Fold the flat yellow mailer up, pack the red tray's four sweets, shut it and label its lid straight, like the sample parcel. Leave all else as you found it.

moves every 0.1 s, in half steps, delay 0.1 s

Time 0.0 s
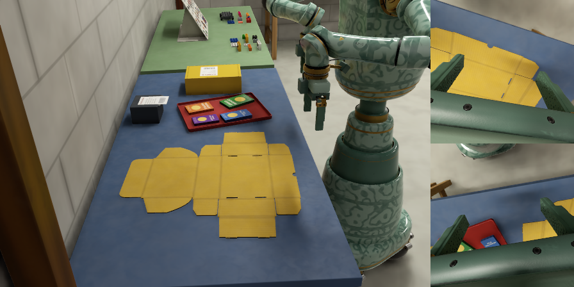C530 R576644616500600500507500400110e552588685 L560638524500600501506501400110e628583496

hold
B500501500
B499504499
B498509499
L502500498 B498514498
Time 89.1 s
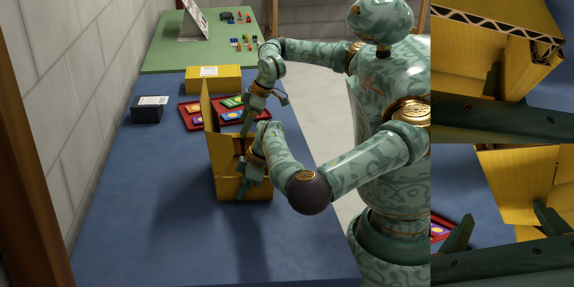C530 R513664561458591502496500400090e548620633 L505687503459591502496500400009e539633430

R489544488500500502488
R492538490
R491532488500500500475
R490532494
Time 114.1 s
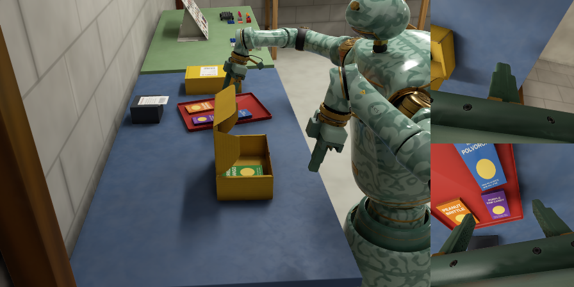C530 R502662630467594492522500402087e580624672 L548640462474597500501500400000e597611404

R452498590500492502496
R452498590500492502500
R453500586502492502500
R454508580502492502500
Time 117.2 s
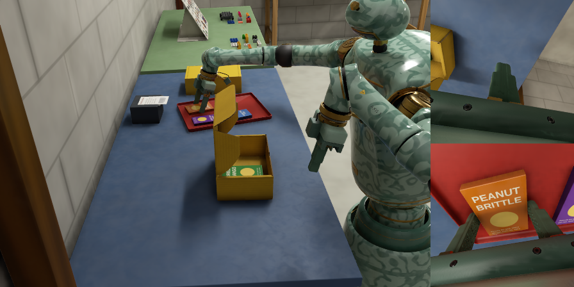C530 R473688656468594489531500405072e563636660 L548640462474597500501500400000e597611404

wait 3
R502498500500500500496
R502498500500500500509
hold
hold
R502470502
R504438501
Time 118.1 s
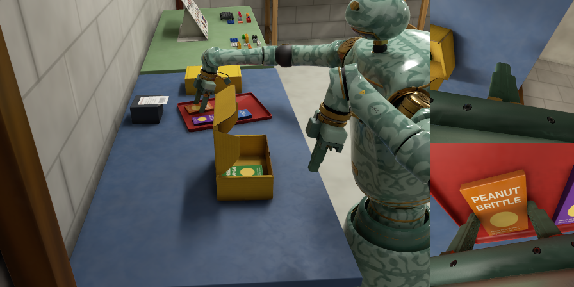C530 R473687656468594489531500405071e563636660 L548640462474597499501500400000e597611404

R508416500
R512408499
R518414490e516462515
R527432476500502500500
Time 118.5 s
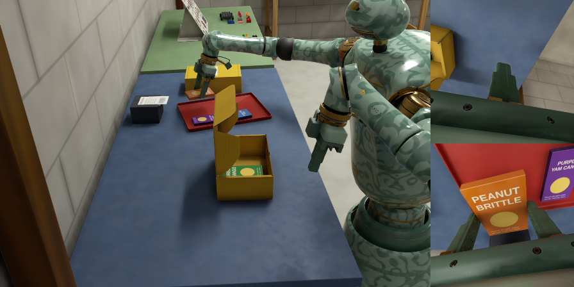C530 R474669656468594490531500405071e564630662 L548640462474597499501500400000e597611404

R540458450500504500500
R550480430498506500500
R556492420498508498500
R559498414498508498500
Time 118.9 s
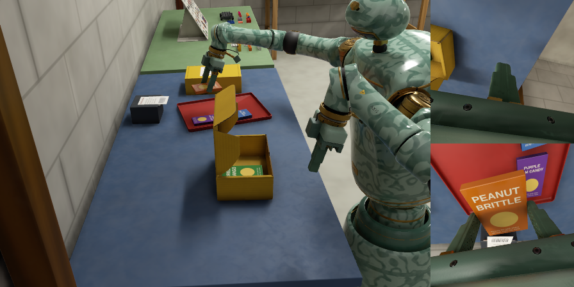C530 R484661645466594491527501404071e570626667 L548640462474597499501500400000e597611404

R559502412500508498500
R559502414500508498500
R559502414498506498500
R559500412498506500500
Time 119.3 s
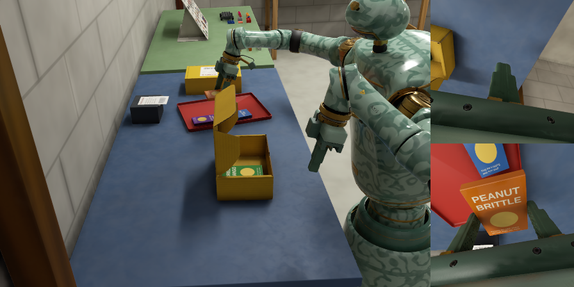C530 R497661626466594493521501402071e574625669 L548640462474597499501500400000e597611404

R561500411500508500500
R561500411500508498500
R560502409498508498500
R559502412498508498500
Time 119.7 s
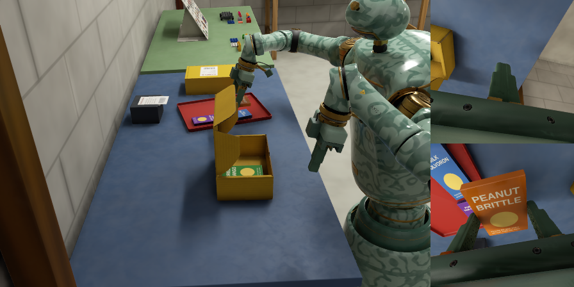C530 R509661607466594496515501401071e571624668 L548640462474597499501500400000e597611404

R559500412500508498500
R561500411500508498500
R561500411498506500500
R556500420498506500500
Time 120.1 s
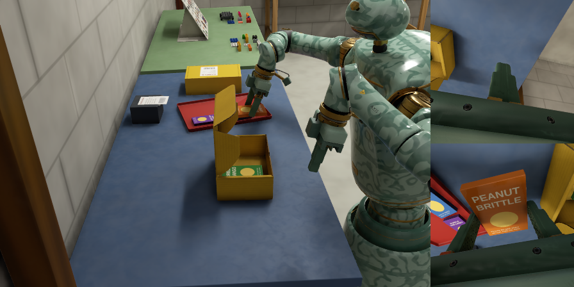C530 R522662588466594498509501400071e561621661 L548640462474597499501500400000e597611404

R535500452
R513498483
hold
hold
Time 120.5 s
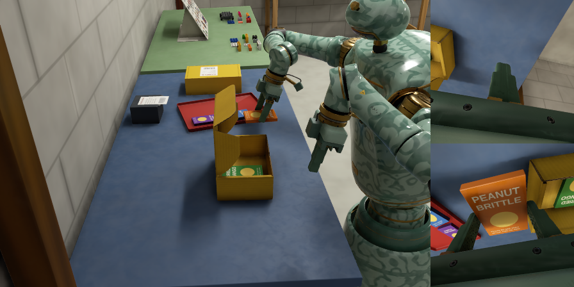C530 R529662579466594498507500400071e553618653 L548640462474597499501500400000e597611404

R496500454500504500500
R493502409500508500500
R493502391500508500500
R491502393500508500500
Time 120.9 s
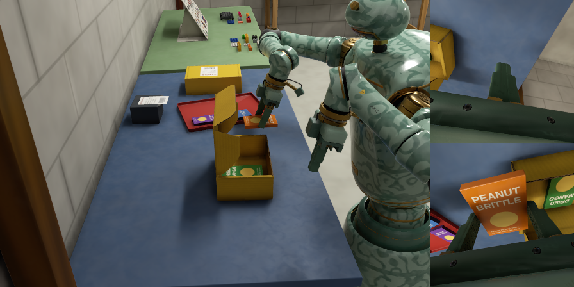C530 R527662567466594500503501400071e546615643 L548640462474597499501500400000e597611404

R483500401498508500500
R469500406e469504406
R445502418498502500500e478518419
R428508432e485528432
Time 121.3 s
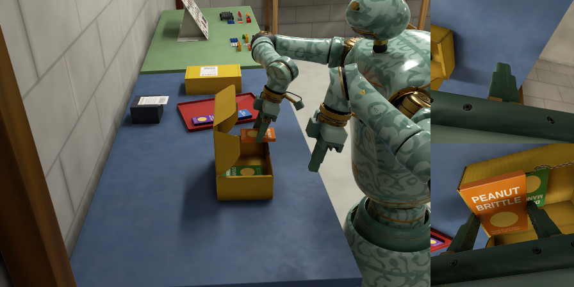C530 R522663546467594501498501400071e536612620 L548640462474597499501500400000e597611404

R440528448498500502500e491544447
R461554461
R480580472
R493590479
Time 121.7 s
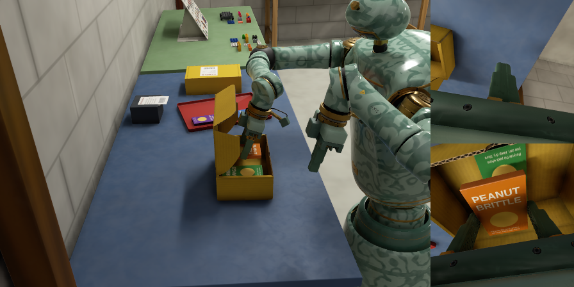C530 R511672535466594501497501400071e534621608 L548640462474597499501500400000e597611404

R500570490
R502542498
R502520500
R500506502
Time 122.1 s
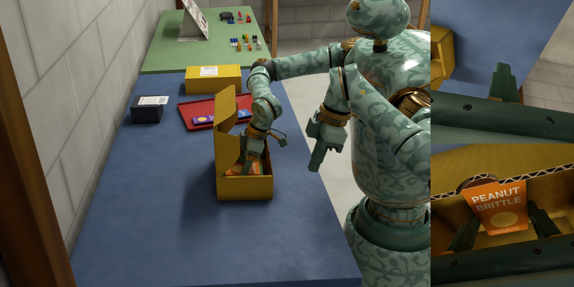C530 R511685532466594501498500400072e534631605 L548640462474597500501500400000e597611404

R500500502500500500509
hold
hold
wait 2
R500498500500500500520
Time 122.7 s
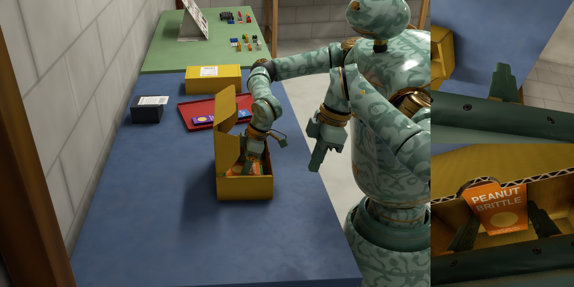C530 R511685533466594501498500400072e534632605 L548640462474597500501500400000e597611404

R500494500
R504474501
R513454503
R524430509
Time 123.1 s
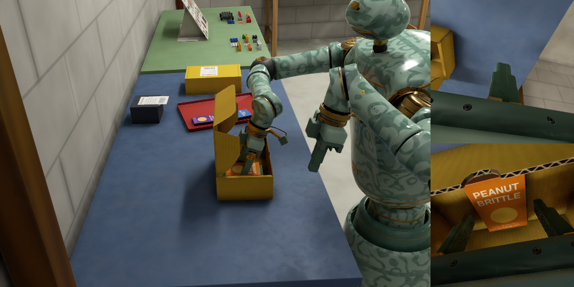C530 R511681533466594501498500400092e534630605 L548640462474597500501500400000e597611404

R534414515e497436515
R538416524
R536428535
R531456559500496498500
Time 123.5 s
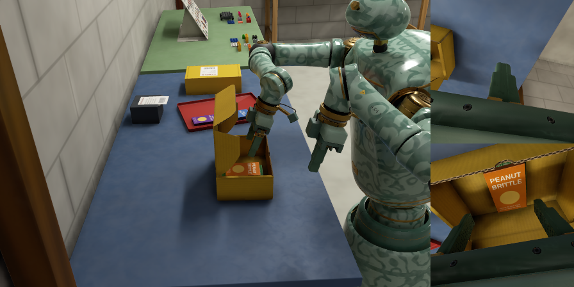C530 R518665537465594501498500400092e534617609 L548640462474597500501500400000e597611404

R526484584500494498500
R523498597502496500500e524510599
R522502600502496500500
R522504600502494500500
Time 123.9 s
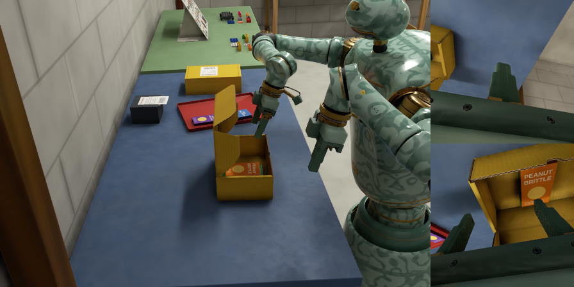C530 R524661555465594499502500400092e537613626 L548640462474597500501500400000e597611404

R522502602502494500500
R516502601502494498500
R507502601500492498500
R497504601500490500500e585532588
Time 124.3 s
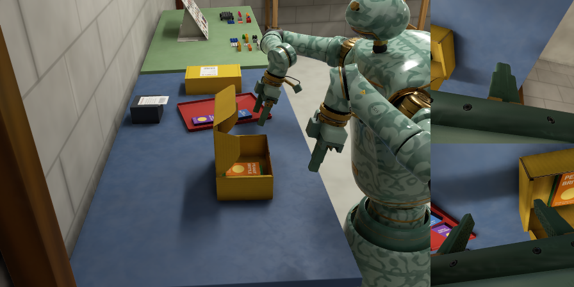C530 R527661577466594497507500400092e549616648 L548640462474597500501500400000e597611404

R488502603502490500500e589530581
R489500601502488500500
R497498599502488500500
R500498602502488500500
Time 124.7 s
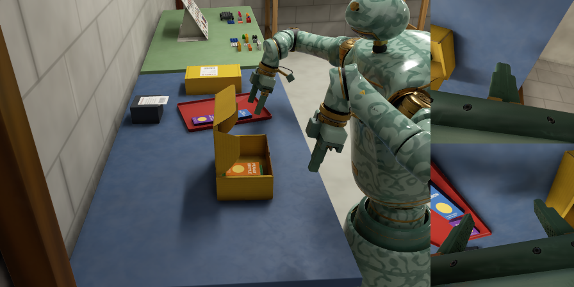C530 R525662599466594494516500401092e569622666 L548640462474597500501500400000e597611404

R500498602502488500497
R495498601500486500500
R493498600500486500497
R493500598502488502500
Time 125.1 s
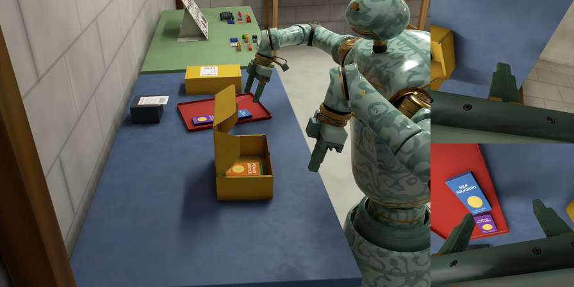C530 R524661621467594491525499403085e591621676 L548640462474597500501500400000e597611404

R489508590502488502497
R480532558502492500500
R474556524502496500497
R481542506
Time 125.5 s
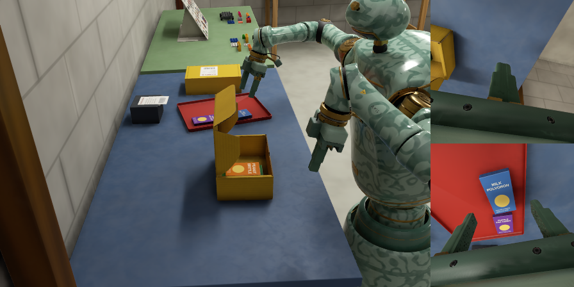C530 R520666637468594489532500405079e602619678 L548640462474597500501500400000e597611404

R494514501500500502497
R502500498
R502498498500500500500
hold
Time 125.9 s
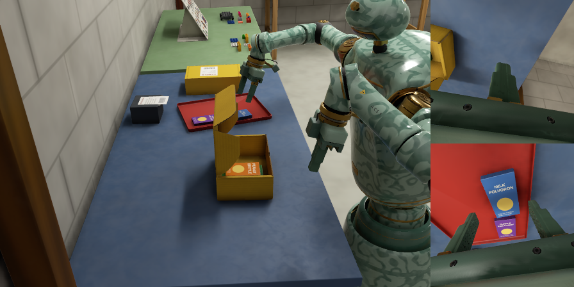C530 R519670638467594489532500405077e601620678 L548640462474597500501500400000e597611404

hold
R477532491500500500497
R453562483
R458566487
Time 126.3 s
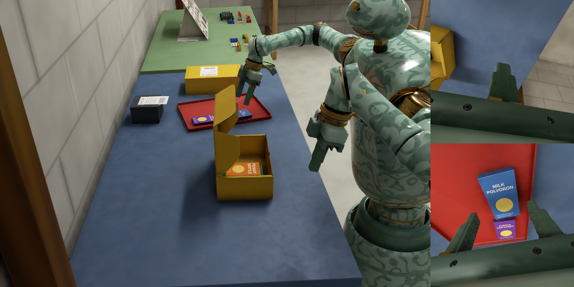C530 R515675636468594489533500405074e598622678 L548640462474596499501500400000e597611404

R476554491
R489546496
R496540499
R498522500
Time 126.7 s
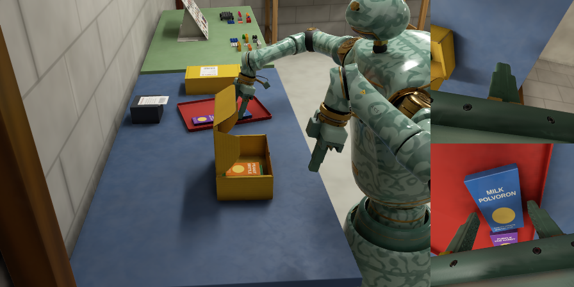C530 R510687635468594489533500405074e591627676 L548640462474597500501500400000e597611404

hold
hold
hold
R500498500500498500489
hold
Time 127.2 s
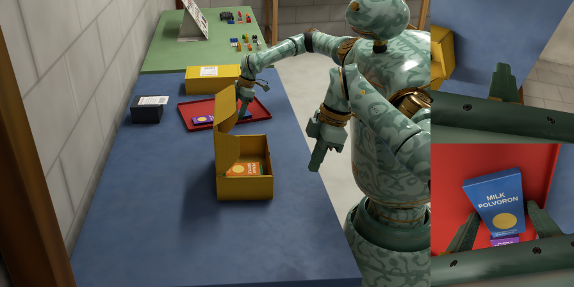C530 R510688635468594489533500405073e591627676 L548640462474597500501500400000e597611404

hold
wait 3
R502498500500500500497
R502498500500500500496
hold
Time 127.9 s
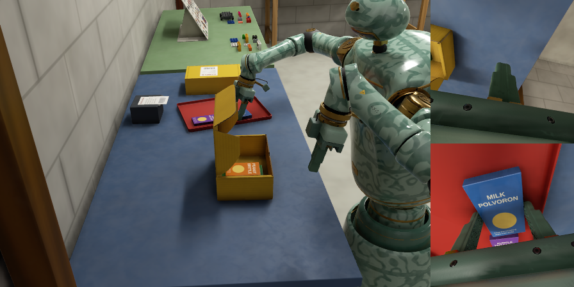C530 R510688635468594489533500406060e591627676 L548640462474597500501500400000e597611404

hold
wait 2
R502472500
R504442499
R508420500
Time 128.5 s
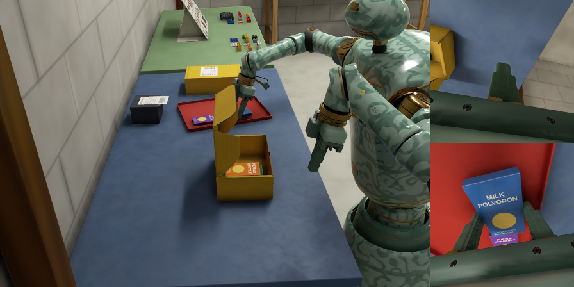C530 R510684634468594489533500406060e591627676 L548640462474597499501500400000e597611404

R513412501500502500500
R514414491
R515424476500504500500
R520454449500508500500e483488496
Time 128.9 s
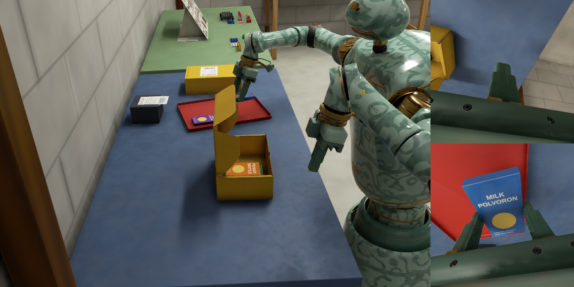C530 R513666633467594489532500405060e593623677 L548640462474597499501500400000e597611404

R524480421500510500500
R527492406500512500500
R528498402500514500500
R526500402498514500500
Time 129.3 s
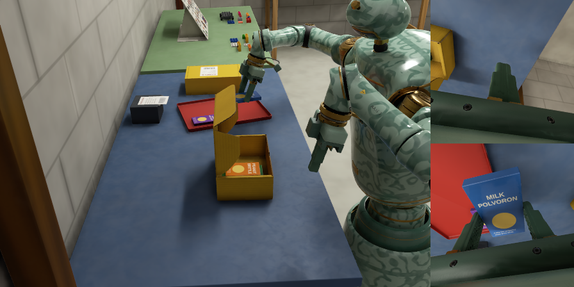C530 R518662616466594493524501403060e586622675 L548640462474597499501500400000e597610404

R528500402498514498500
R528498402498512498500
R528500402500512500500e412482443
R528500402500514500500
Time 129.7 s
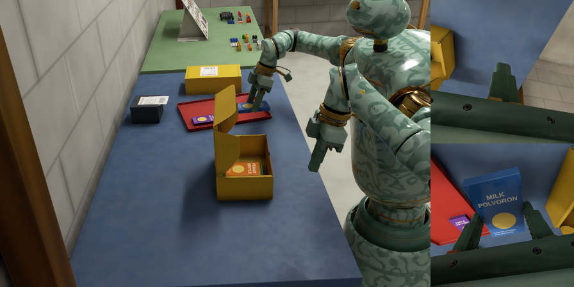C530 R524662594466594495514500401060e569622666 L548640462474597499501500400000e597610404

R528498410498514500500
R519498445
hold
hold
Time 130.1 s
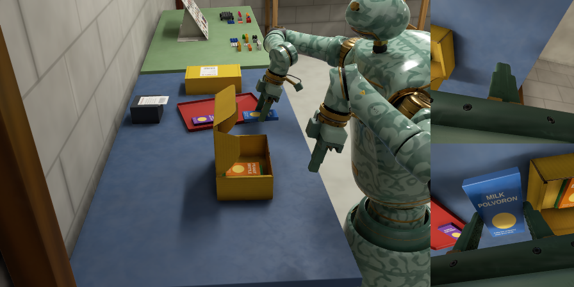C530 R529662579465594498507501400060e553617653 L548640462474597500501500400000e597611404

R500498502
hold
R500498490500502500500
R496500454500504500500
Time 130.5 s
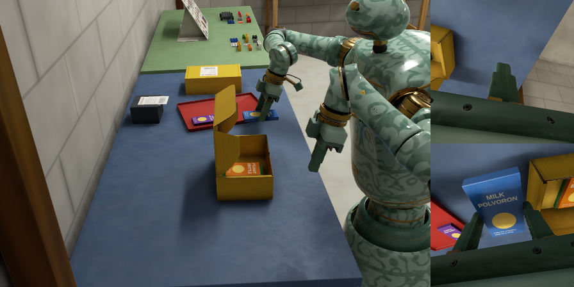C530 R528662579466594498507500400060e553617653 L548640462474597500501500400000e597611404

R494502415500506500500
R494502397500508500500
R492500397500508500500e446486393
R486500405498508500500
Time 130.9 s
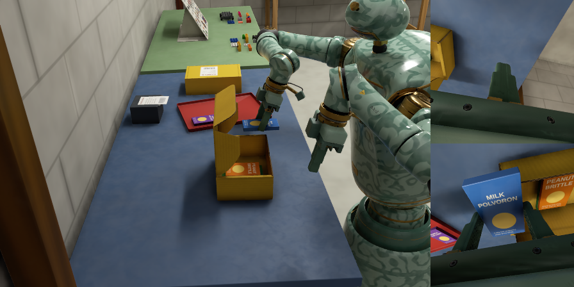C530 R527662561466594500502501400060e542613637 L548640462474597499501500400000e597611404

R475502411498506500500
R451502423
R433506435
R437522446498500500500e489542447
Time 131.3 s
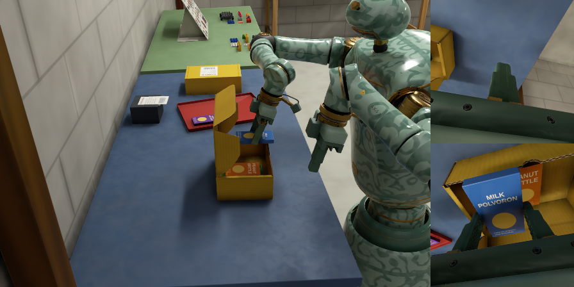C530 R519663543466594502498501400060e535613616 L548640462474597499501500400000e597610404

R453544455
R474566467
R493578477
R500562490
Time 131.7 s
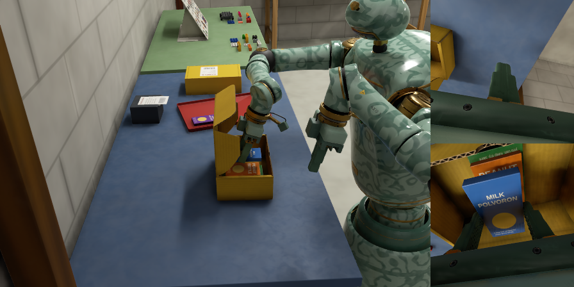C530 R510675533466594501498500400060e533623606 L548640462474597499501500400000e597611404

R502538500
R502518502
hold
hold
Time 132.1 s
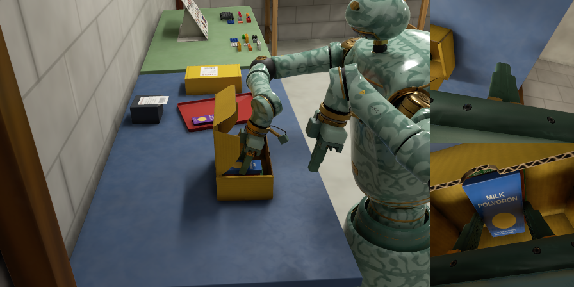C530 R510682533466594501498500400060e534629605 L548640462474597500501500400000e597611404

R500498500500500500520
hold
hold
R500498502
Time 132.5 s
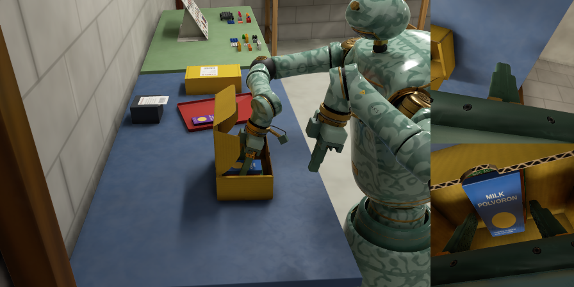C530 R510682532466594501498500400080e534629605 L548640462474597500501500400000e597611404

hold
R504484501
R509464502
R520442508
R536422513e499440513
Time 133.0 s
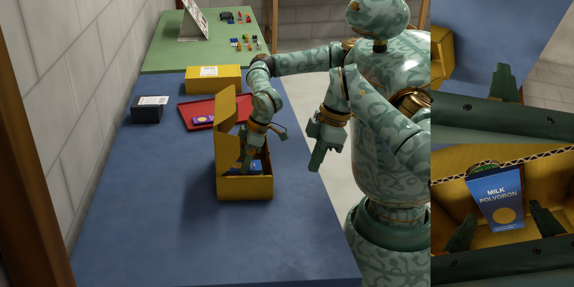C530 R511678533466594501498500400080e534627605 L548640462474597500501500400000e597611404

R540420526e501438524
R539434541e506446538
R532460563500498500500
R526482584500496500500
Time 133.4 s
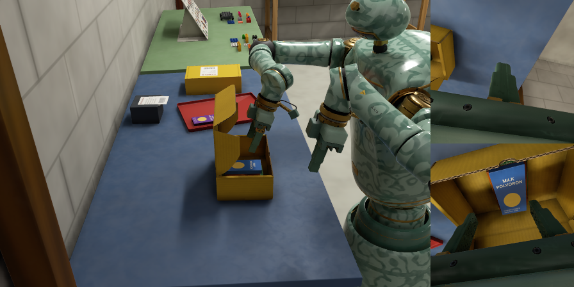C530 R519663539466594501498500400080e534614611 L548640462474597500501500400000e597611404

R523498597502496498500
R522504602502496498500e534514601
R522504602502496500500e542520601
R522504604502496500500
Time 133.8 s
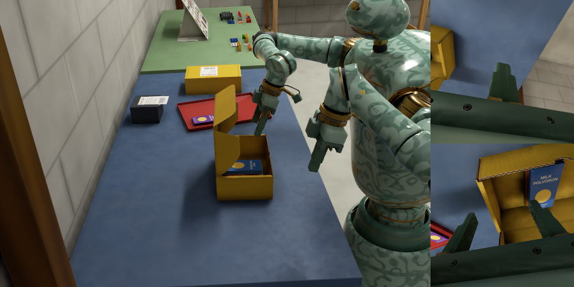C530 R524661558466594499501500400080e540614631 L548640462474597500501500400000e597611404

R514502601502496500500
R498502597502496500497
R477502591502494498500
R456502587500492500500
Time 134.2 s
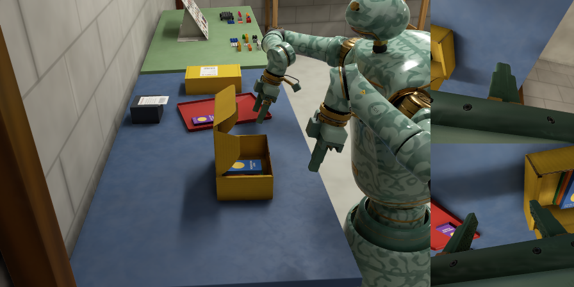C530 R526661580465594498505500400080e553618653 L548640462474597500501500400000e597611404

R445500588500492500500
R445500588502492500500
R444498584502492502497
R443498584500492502500
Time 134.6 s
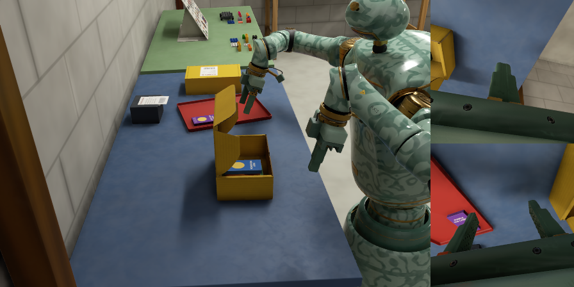C530 R515662599467594496511500401077e566622665 L548640462474597500501500400000e597611404

R443500586500492502500
R445500586500492502500
R444498582500492502500
R444500580502490502500
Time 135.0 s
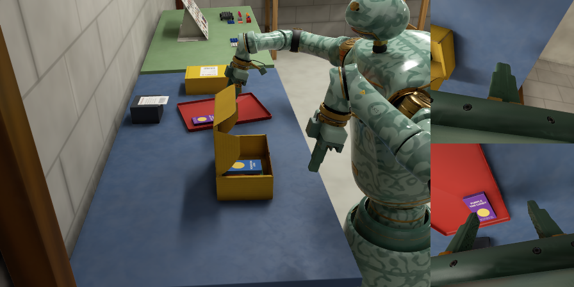C530 R502662618467594494517500402074e573624669 L548640462474597500501500400000e597611404

R448522560
R454552533500496500500
R469550509
R488524501
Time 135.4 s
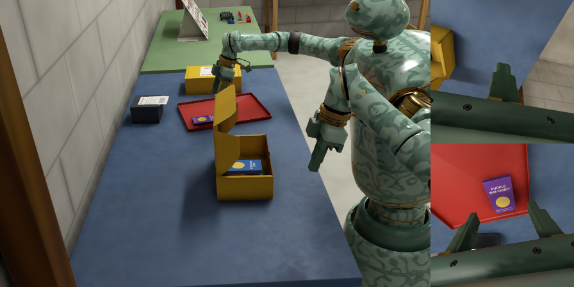C530 R491667631467594492523499403074e572627668 L548640462474597500501500400000e597611404

hold
R502498498
R500500498500500502497
R482520494
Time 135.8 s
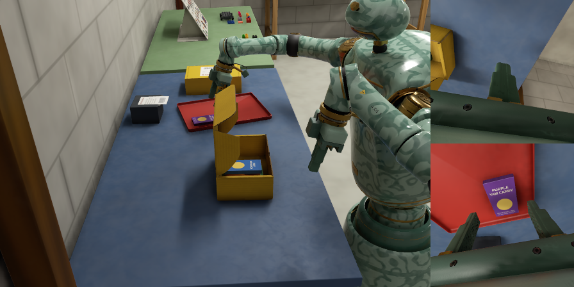C530 R489670631467594492523500403074e572628668 L548640462474597500501500400000e597611404

R459550490
R455564489
R466558493
R481548496
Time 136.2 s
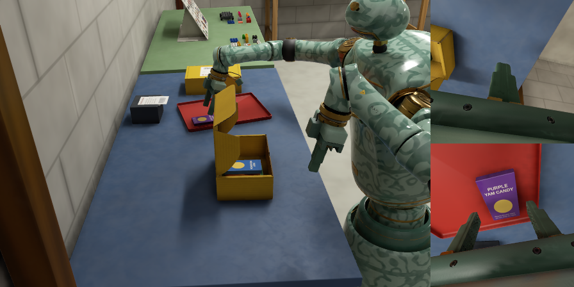C530 R482679629467594492523500403071e567633664 L548640462474597499501500400000e597611404

R493542497
R498528498
R500512500
hold
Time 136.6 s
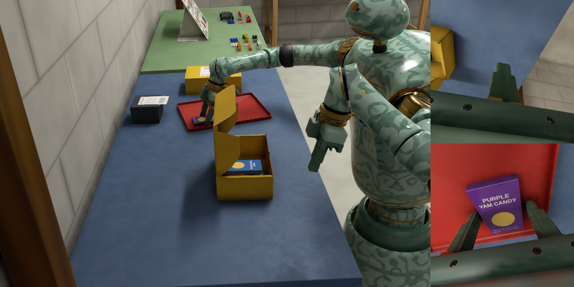C530 R479688628466594492523500403071e565637661 L548640462474597500501500400000e597611404

hold
hold
R500498500
R500496500502500500488
R500494500
